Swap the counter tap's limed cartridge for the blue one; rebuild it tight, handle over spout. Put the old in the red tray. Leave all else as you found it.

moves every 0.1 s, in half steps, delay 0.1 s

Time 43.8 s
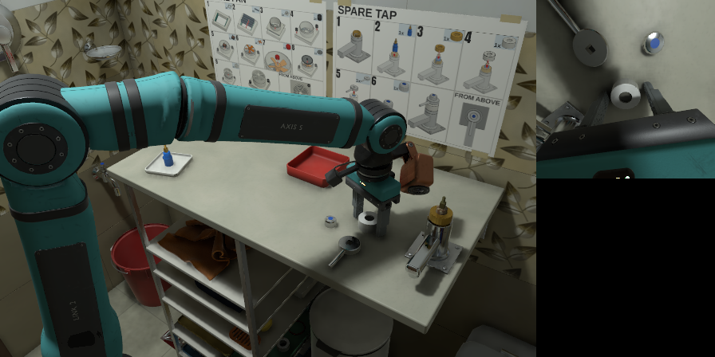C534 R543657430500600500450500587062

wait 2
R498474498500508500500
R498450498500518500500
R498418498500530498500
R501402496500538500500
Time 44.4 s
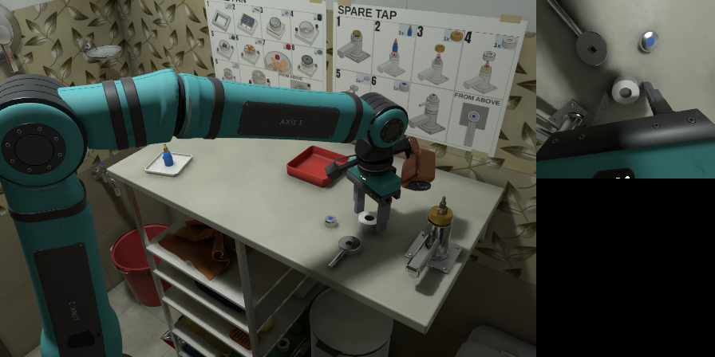C534 R543653430500600500456500590062

R512390488500542500500
R524388478500544500500
R543398463500544500500
R558412449500546500493
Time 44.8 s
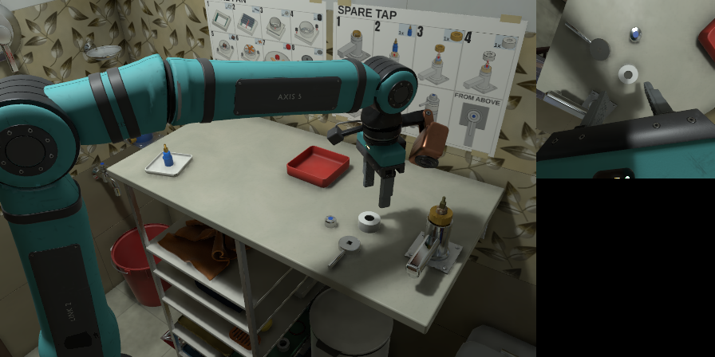C534 R545634428500600500480500598062

R574432438500546500500
R583448431500546500500
R583462429498544500500
R579474432498544500500
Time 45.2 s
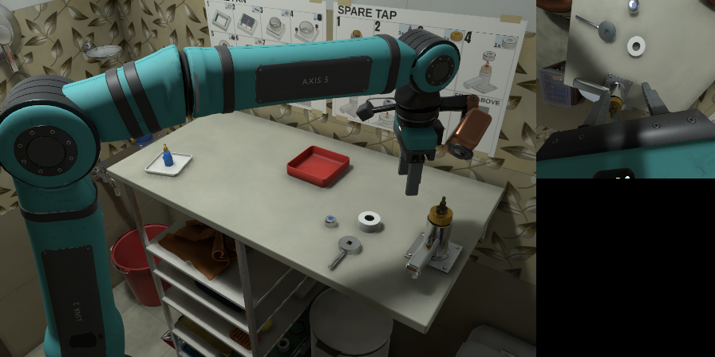C534 R558623418500600501507499600055

R562494446498544500500
R543514461500544500500
R524542478500544500500
R508560489500544500500
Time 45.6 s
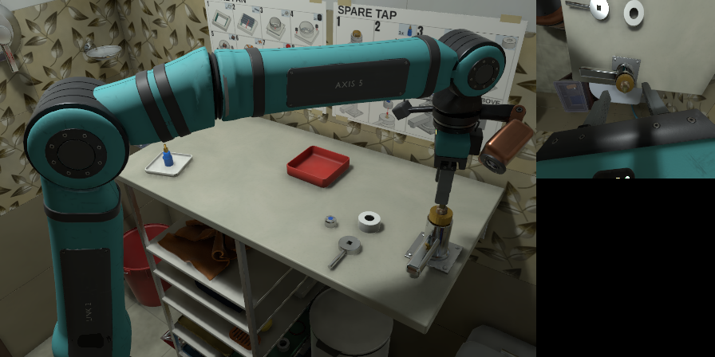C534 R569623409500600500534500594055

R501564496498538500500
R498556500498528500500
R498538500500516498500
R498524500
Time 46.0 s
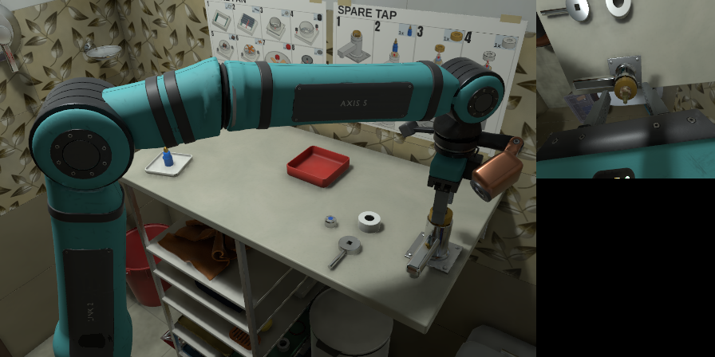C534 R570633408500600500553501585055

R496510497
R496502499500500500500
hold
R498498500500500500460
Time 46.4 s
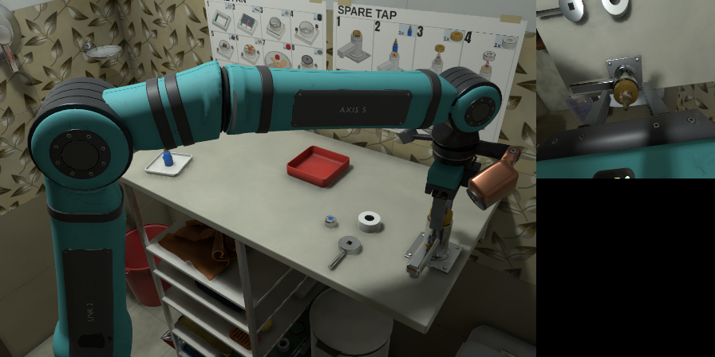C534 R570636408500600500555500584055

R498496498500500500460
R498496498500500500460
hold
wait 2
R498496498500456500500
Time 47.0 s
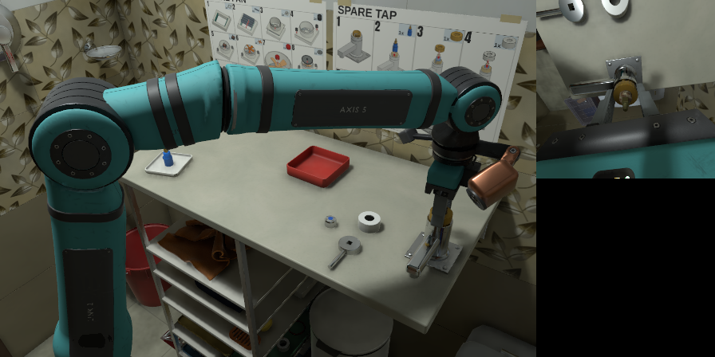C534 R570636408500600500555500584038

R498494498500412500500
R498494498500376500500
R498492498500368498500
R498492498500366498500
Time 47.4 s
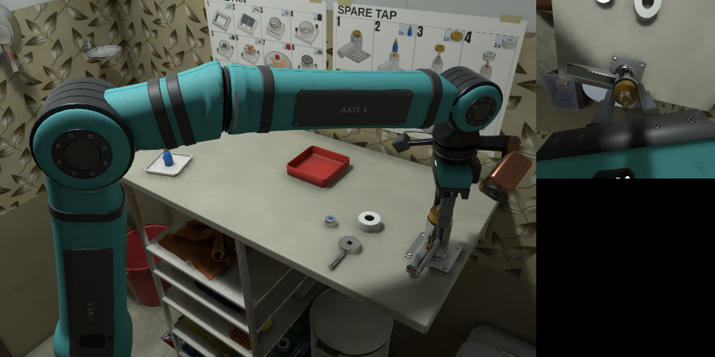C534 R570636408499600500508500600038

R498490498500366498500
R498490498500368498500
R498490498500368498500
R498490498500368498500
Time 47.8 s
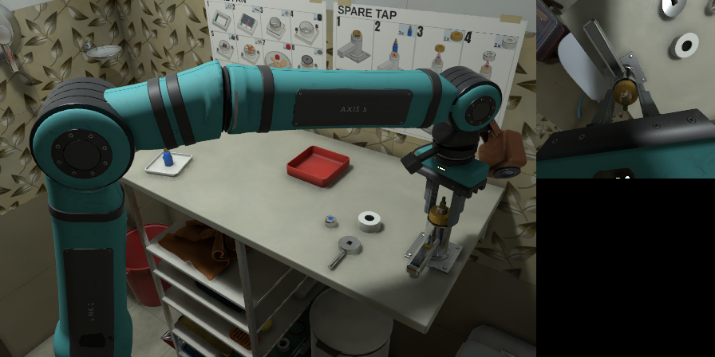C534 R570636408500600500435500576038

R498490498500366500500
R498490498500368500500
R498490498502368500500
R498490498502368500500
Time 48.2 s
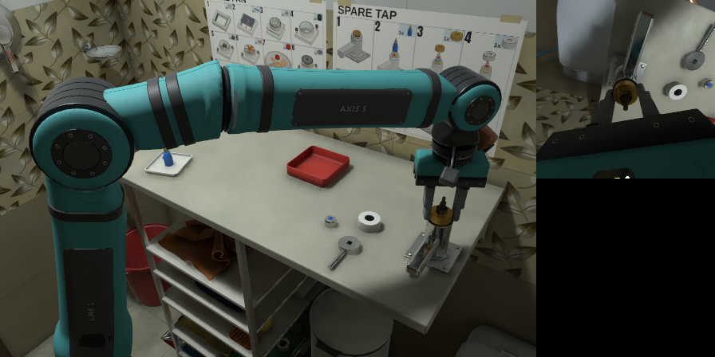C534 R570636408500600500400500506038

R498490498500366500500
R498490498500366500500
R498490498500368500500
R498490498500368500500
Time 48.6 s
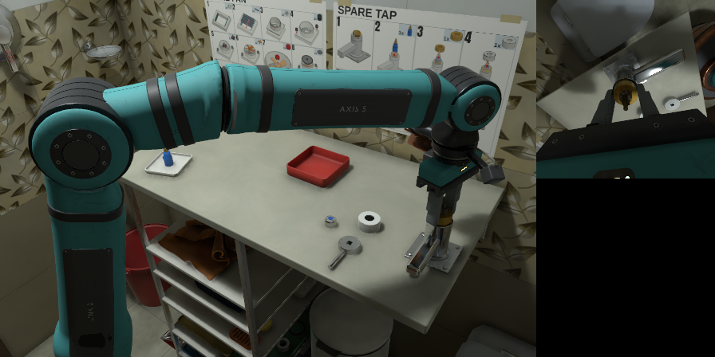C534 R570636408500600500426500433038

R498490498500372500500
R498490498500394500500
R498490498500422500500
R498490498500456500500
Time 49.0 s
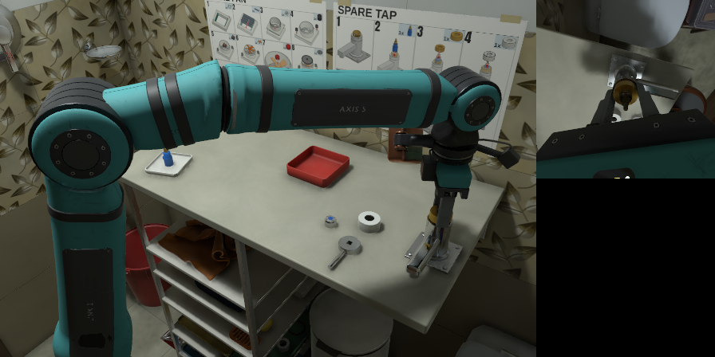C534 R570636408500600500487500401038

hold
hold
hold
R498496500
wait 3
R498494498500546500517
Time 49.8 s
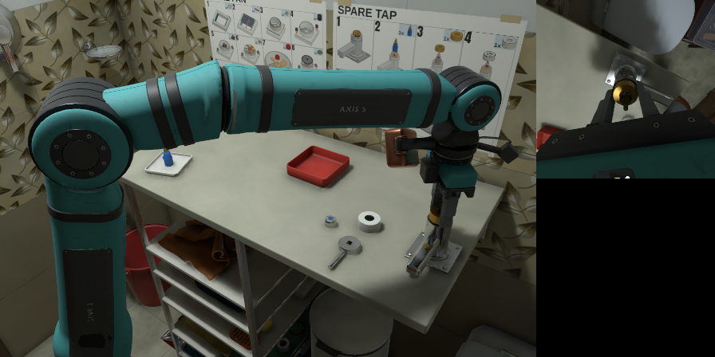C534 R570636408500600500501500400038

R498494498500592500500
R498494498500630500500
R498498500500638500500
R498498500500638500500
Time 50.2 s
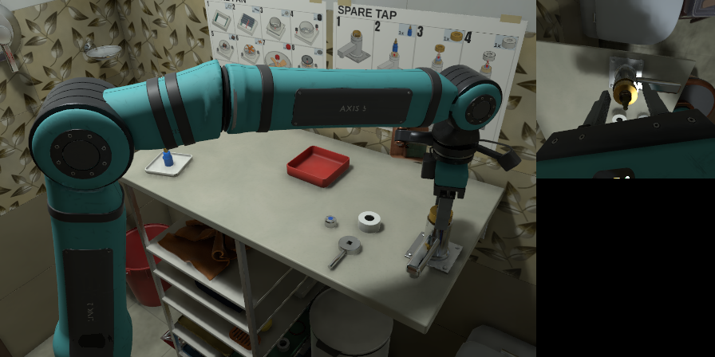C534 R570635408500600500459500409055

R498500500500638500500
R498498498500638498500
R496498497500640498500
R496496497500640498500
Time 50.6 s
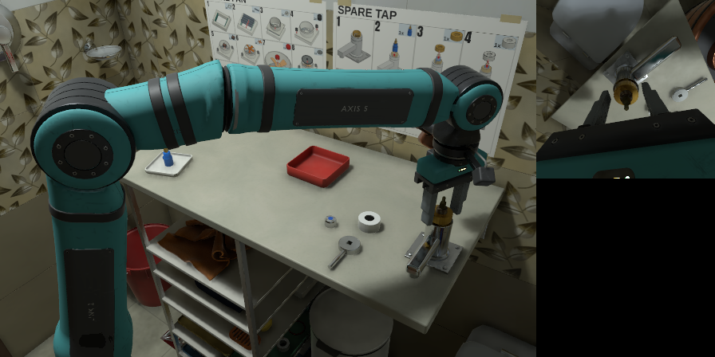C534 R570636408499600500405499469055

R496498499500638500500
R498498500500638500500
R498498500500638500500
R498496500500638498500
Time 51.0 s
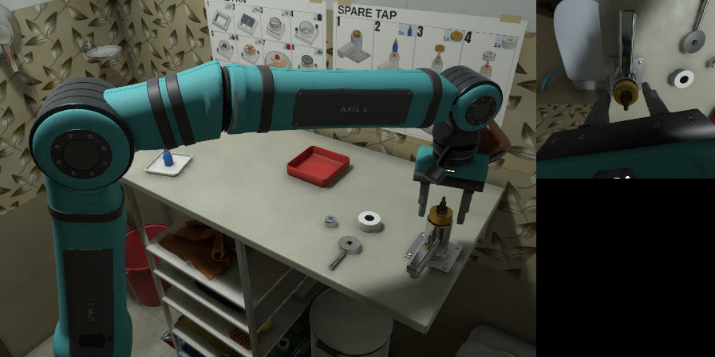C534 R570636408499600500413499550055

R498496500500638498500
R498496500500638500500
R498498500500640500500
R498498498500640500500
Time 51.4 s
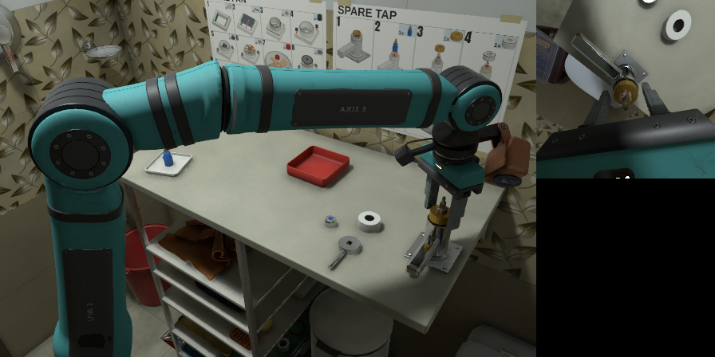C534 R570636408500600500479500598055

R496498497498638500500
R496496497500638500500
R498496500500638500500
R498496500500638500500
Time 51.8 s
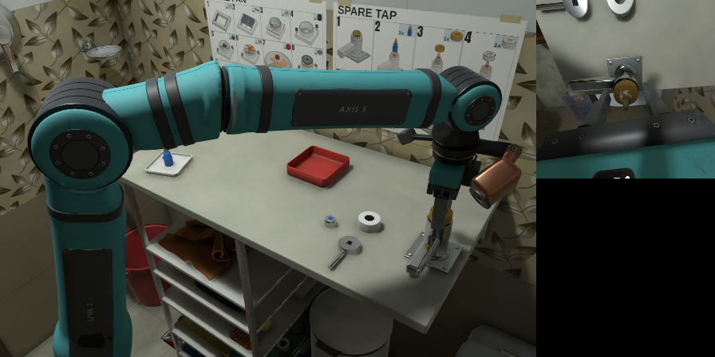C534 R570636408500600500558500581055

R498498500500638502500
R498498500500638502500
R498498500500638500500
R498496500500638500500
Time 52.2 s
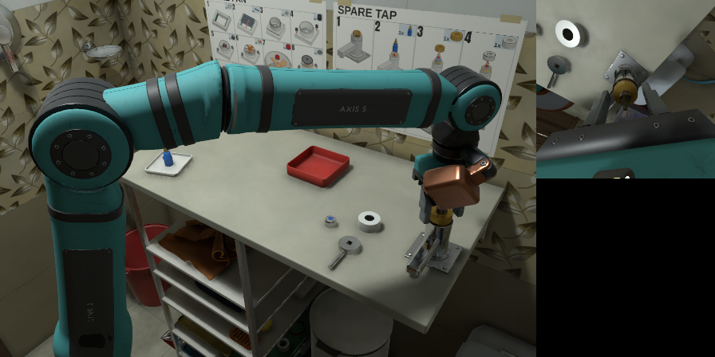C534 R570636408500600500599500511055

R496496499500640500500
R496496497500640500500
R498498498500632500500
R498498498500592500500
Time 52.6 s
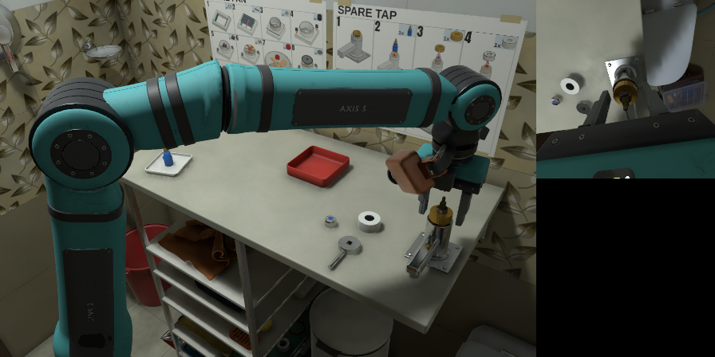C534 R570636408500600500575500434055

hold
hold
R496496499502502500500
hold
